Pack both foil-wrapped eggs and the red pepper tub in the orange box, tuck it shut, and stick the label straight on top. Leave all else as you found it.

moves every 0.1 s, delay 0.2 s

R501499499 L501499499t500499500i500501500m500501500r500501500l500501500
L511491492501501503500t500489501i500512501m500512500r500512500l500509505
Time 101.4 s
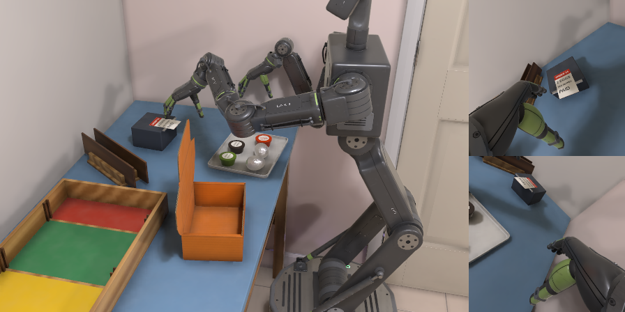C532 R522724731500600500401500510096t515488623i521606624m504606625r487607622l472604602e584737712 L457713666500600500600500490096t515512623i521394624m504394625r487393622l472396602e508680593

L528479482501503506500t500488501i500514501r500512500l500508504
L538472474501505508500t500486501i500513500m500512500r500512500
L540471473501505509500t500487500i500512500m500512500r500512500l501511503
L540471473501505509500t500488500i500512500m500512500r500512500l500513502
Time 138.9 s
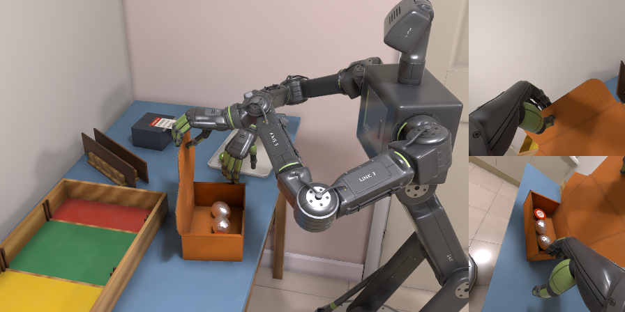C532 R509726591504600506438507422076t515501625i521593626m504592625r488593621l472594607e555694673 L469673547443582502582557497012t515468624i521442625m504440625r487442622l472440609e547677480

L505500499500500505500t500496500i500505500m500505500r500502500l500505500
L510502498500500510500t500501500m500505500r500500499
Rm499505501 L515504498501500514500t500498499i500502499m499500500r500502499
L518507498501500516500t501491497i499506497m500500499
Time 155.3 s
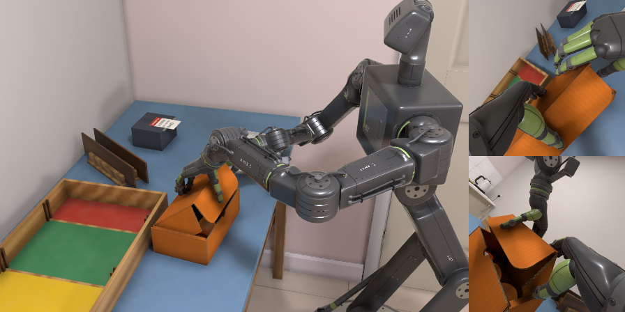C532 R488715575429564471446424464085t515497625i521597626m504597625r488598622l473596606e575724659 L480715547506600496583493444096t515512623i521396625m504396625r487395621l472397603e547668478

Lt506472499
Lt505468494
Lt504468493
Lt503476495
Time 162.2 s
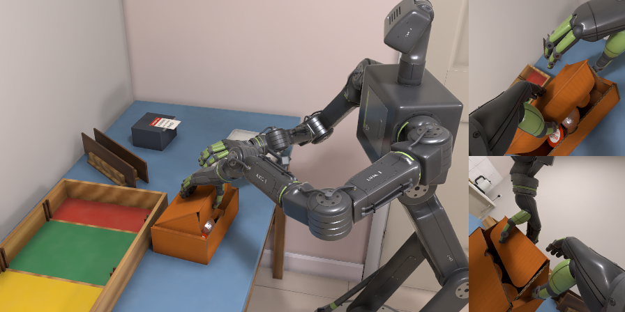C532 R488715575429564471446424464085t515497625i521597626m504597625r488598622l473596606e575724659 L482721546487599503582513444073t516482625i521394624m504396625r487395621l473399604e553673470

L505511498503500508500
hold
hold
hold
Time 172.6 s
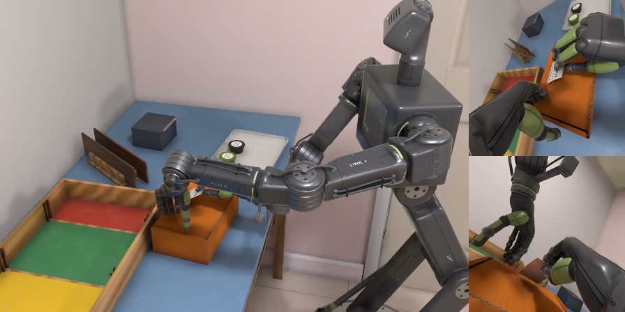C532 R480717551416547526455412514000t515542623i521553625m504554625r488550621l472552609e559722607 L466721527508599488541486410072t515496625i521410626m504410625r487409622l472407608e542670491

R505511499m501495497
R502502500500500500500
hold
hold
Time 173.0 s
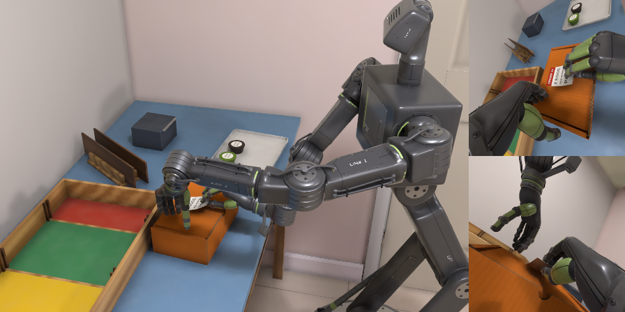C532 R482723550416547526455412514000t515542623i521553625m505553624r488550621l472552609e559722607 L466721528508599488541486410072t515496625i521410626m504410625r487409622l472407608e542670491

hold
hold
R501500503
hold
hold
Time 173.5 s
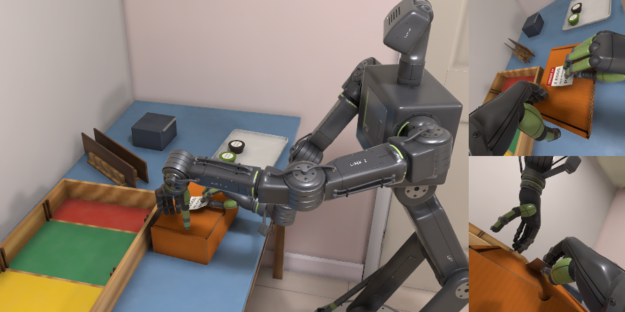C532 R482723550416547526455412514000t515542623i521553625m505553624r488550621l472552609e559722607 L466721528508599488541486410072t515496625i521410626m504410625r487409622l472407608e542670491

hold
L507500523500500501500e500500502
L513501544500500502500e501503502
L514504544501499502500e500505503
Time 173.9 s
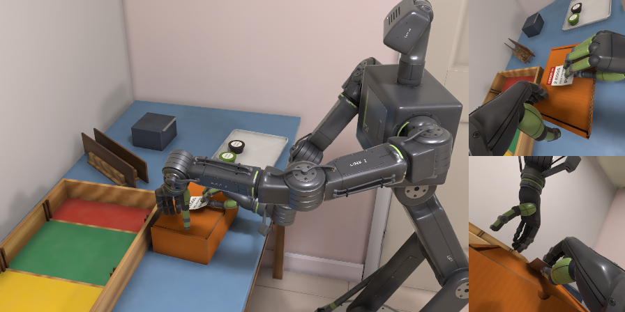C532 R482723550416547526455412514000t515542623i521553625m505553624r488550621l472552609e559722608 L467721531508599488541486410072t515496625i521410626m504410625r487409622l472407608e542670491

R501499502 L512509531501499502500e500507502
L508512515
L504513504
L503508500
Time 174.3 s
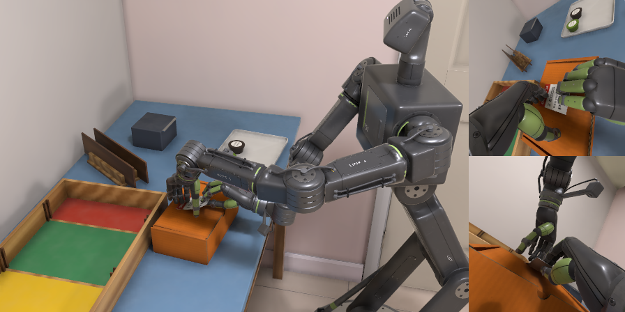C532 R482723551416547526455412514000t515542623i521553625m505553624r488550621l472552609e559722608 L472725545505599489542488410072t515496625i521410626m504410625r487409622l472407608e542672491

hold
L502507500
hold
Lm500498501
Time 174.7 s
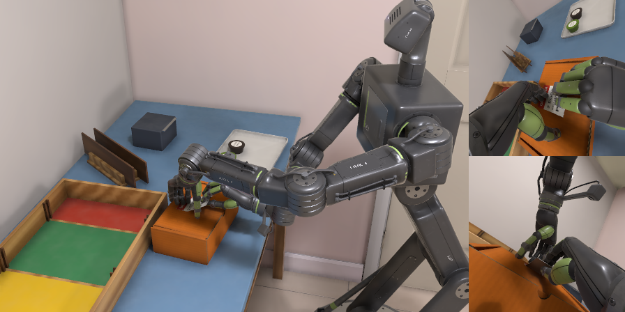C532 R482723551416547526455412514000t515542623i521553625m505553624r488550621l472552609e559722608 L472725545504600491543490410071t515496625i521411625m504411625r487409622l472407608e542673490

hold
Li501498500m500497501
hold
Rt501507498i499494498m500497498 Li501497500
R501498500t500502499i500498499m500499499 L503506499m500496501
R501497500t500499500i500501500m500501500r500501500l500501500e495496501 L503505499
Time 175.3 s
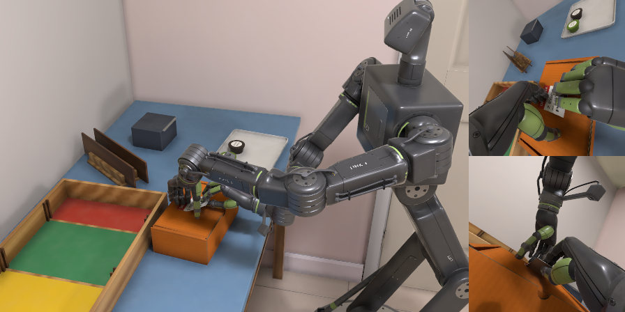C532 R482723551416547526455412514000t515542623i521553625m505553624r488550621l472552609e559722608 L472725545504600491543490410070t515496625i521411626m504411625r487409622l472407608e542673490

R501497501t500497500i500503500m500503500r500503500l500503500e492494502 Lm500496501
R501497501t500496500i500505500m500505500r500506500l500505500e493494502
R501497501t500490500i500509500m500509500r500512500l500514500e494495502
Rt501490500m500507501l500511500e494495502
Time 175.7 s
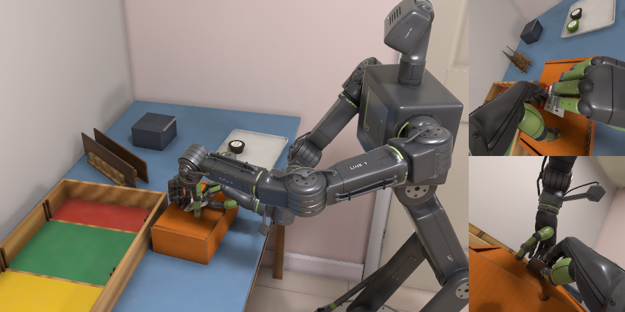C532 R482723550416547526455412514001t514539624i521555625m505555624r488552621l472554609e557720608 L472725545504599491542490410072t515496625i522409626m504410625r487409622l472407608e542673490

R501497501t501491500i500505501m500505501r500508501 Li499499499
R502497501t501494500l501503500e495495501 Lm499496501
Ri500501500r499502500e494494501
Rt500499500i500501500l500501500 Li500501500
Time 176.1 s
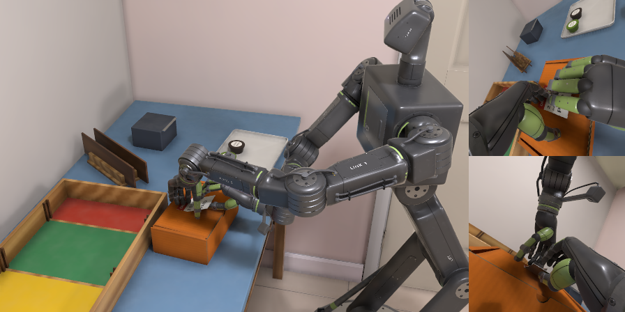C532 R482722551416547526455412514021t515527624i521563625m505563625r488563621l472565609e554718609 L472725545504599491542490410072t515496625i521409625m504410625r487409622l472407608e542673490

R503498500t500501500e495496501 Li500501501
Rt500502500e494494501 Lm500495502
Rt499503500
Rt499503500e495495500 Li500501500
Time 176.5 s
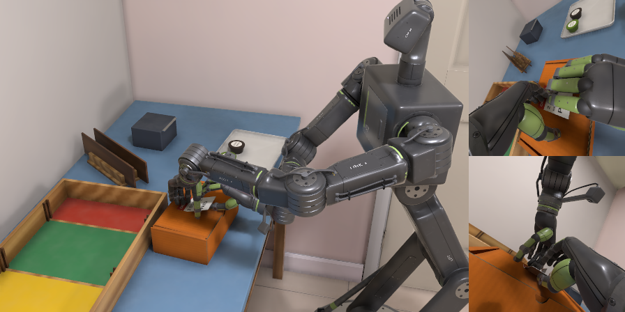C532 R482721551416547526455412514024t516525624i521564625m505564625r487565621l472567609e552716609 L472725545504599491542490410072t515496625i521409625m504411625r487409622l472407608e542673490

R503499500t499503500 Lm500494501
Rt499503500e495494500
Rt499503500
Rt500503500 L502505500
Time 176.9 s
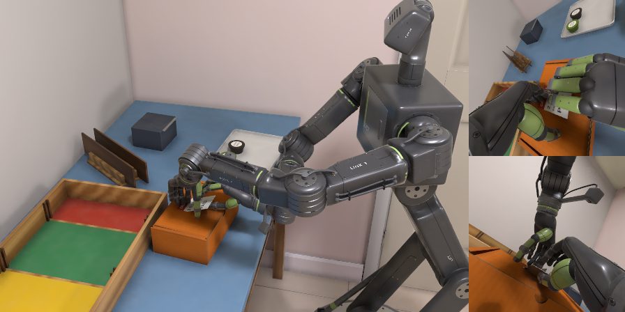C532 R482722551416547526455412514022t515527625i521564625m505564625r487565621l472567609e550714609 L472725545504599491542490410071t515496625i521410625m504410625r487409622l472407608e542673490

Rt500501500
hold
R500499501t500499500
hold
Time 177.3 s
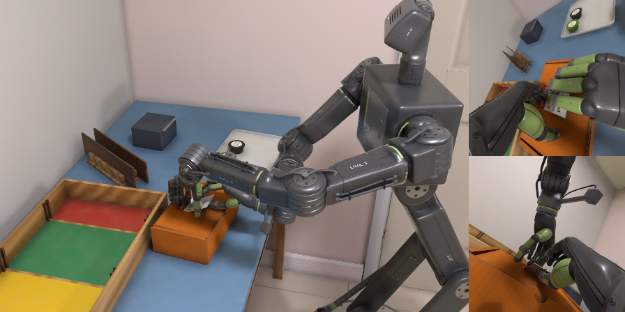C532 R483721550416547526455412514019t515530625i521564625m505564625r487565621l472567609e550714609 L472725545504599490543490410072t515496625i521410625m504410625r487409622l472407608e542673490

R502499501 Lm499494501
R512500500
R525501499
R533501499
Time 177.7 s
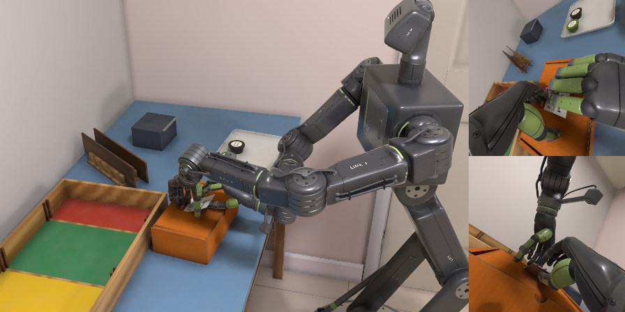C532 R484721550416547526455412514020t515529625i521564625m505564625r487565621l472567609e551714609 L472725545504599490542490410071t515496625i521410625m504410625r487409622l472407608e542673490

R534502500 Lm500493501
R524510505 L502504499
R512517512e517518510 L504504499
R503515513e517517510 L511504497
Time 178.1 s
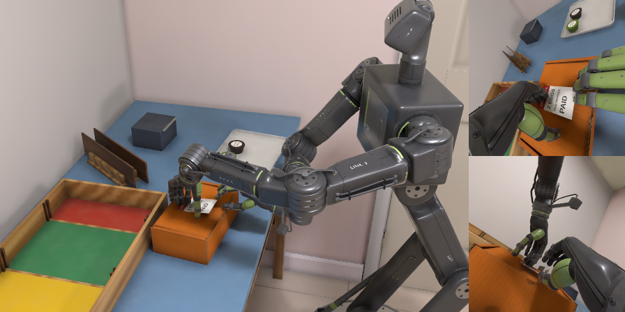C532 R497723549416547526455412514020t515529625i521564625m505564625r487565621l472567609e555719610 L472725545504599490542490410072t515496625i521410625m504410625r487409622l472407608e542673490

R499507509e510509506 L520504494
Re504503502 L526505492
L528505490m502501501
L529505490m502504501
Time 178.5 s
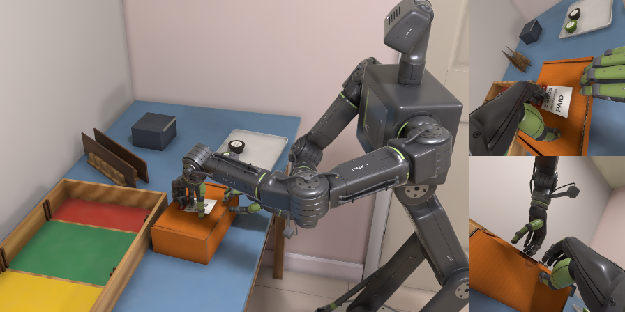C532 R498728553416548526455412514020t515529625i521564625m505564625r487565621l472567609e560724613 L477725543503599490543490410075t515496625i521410625m503402625r487409622l472407608e546674482

R500499501 L528506490m502507501
L523505492m502508501
R501499501 L519504494m502509501
R508499499e506504498 L517504494m501509500
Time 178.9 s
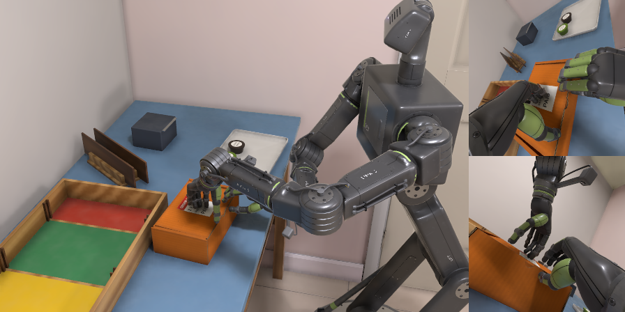C532 R498728553416547526455412514020t515529625i521564625m505564625r487565621l472567609e560724613 L488726540503600491543490410075t515496625i521410625m504403626r487409622l472407608e551674473

R517498496e510507496 L516503494m501507500
R522492499e515510499 L512498496m500505500e503495494
R523484505e519513504 L505491496
R522478512e522514509 L494478490m500499500
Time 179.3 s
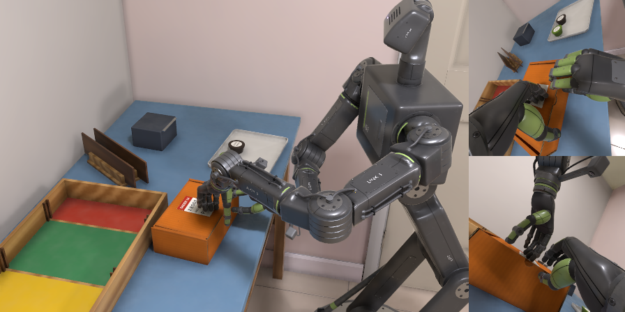C532 R503727552416547526455412514020t515529625i521564625m505564625r487565621l472567609e564727613 L494726537504599490543489410071t515496625i521410625m505411625r487409622l472407608e554674468

R520474517e521513510 L486470480m499497500
R513481513e513508507 L479472471
Re505503502 L475480465
L483489475
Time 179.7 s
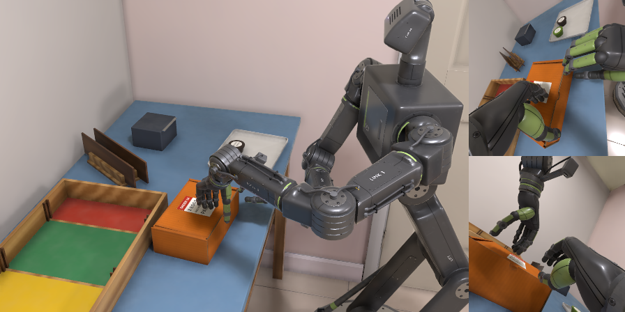C532 R512718557416548526454412514020t515529625i521564625m505564625r487565621l472567609e572732616 L490717531505599489542488410071t515496625i521410625m504411626r487409622l472407608e554669467

L494496491
hold
hold
L502498502
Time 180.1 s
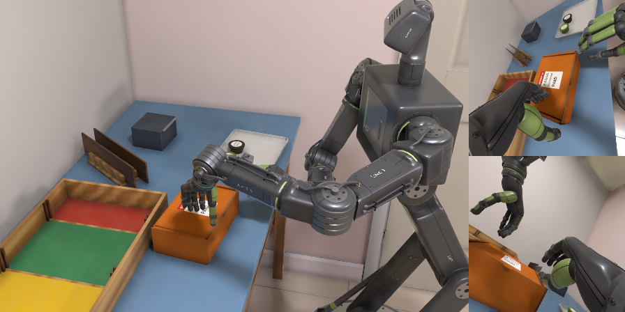C532 R512718557416548526455412514020t515529625i521564625m505564625r487565621l472567609e573732616 L484713522505599489542488410072t515496625i521410625m504410626r487409622l472407608e553668468

hold
L501499501
L500499502
hold
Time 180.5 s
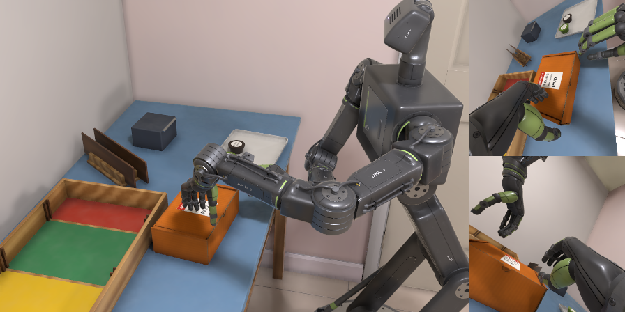C532 R512718557416547526455412514020t515529625i521564625m505564625r487565621l472567609e573732616 L484713522505599489542488410072t515496625i521410625m504410626r487409622l472407608e553667468

hold
hold
hold
hold
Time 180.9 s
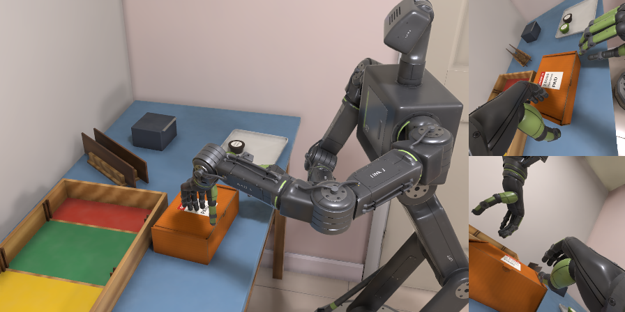C532 R512718557416547526455412514020t515529625i521564625m505564625r487565621l472567609e573732616 L484713522505599489542488410072t515496625i521410625m504410626r487409622l472407608e553667468

hold
hold
hold
hold
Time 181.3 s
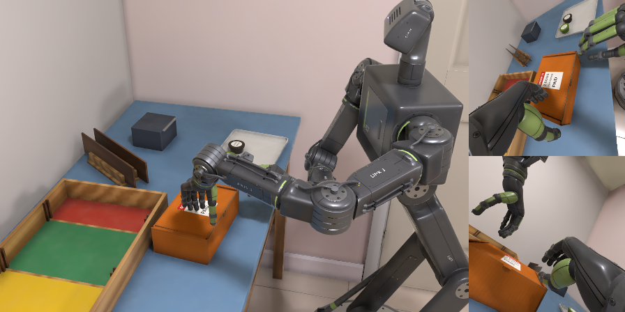C532 R512718557416547526455412514020t515529625i521564625m505564625r487565621l472567609e573732616 L484713522505599489542488410072t515496625i521410625m504410626r487409622l472407608e553667468

hold
hold
hold
hold
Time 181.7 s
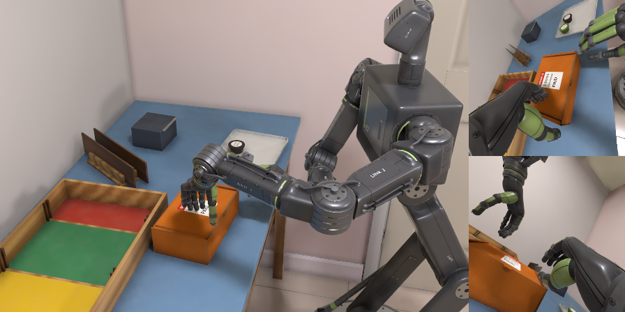C532 R512718557416547526455412514020t515529625i521564625m505564625r487565621l472567609e573732616 L484713522505599489542488410072t515496625i521410625m504410626r487409622l472407608e553667468

done
